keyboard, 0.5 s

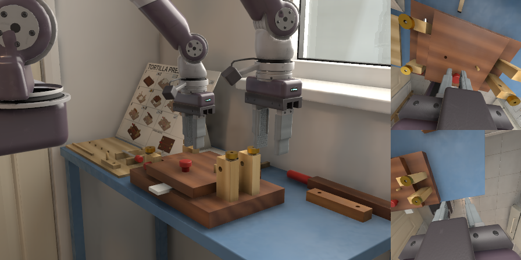R 137 219 775, -1 100 1, 59 1 -81, 42. L -5 279 1013, 1 100 0, 69 -1 -73, 21. Base. Camera 409, 0 24 97, 100 1 0

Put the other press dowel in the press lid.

L> a109 w90 q14
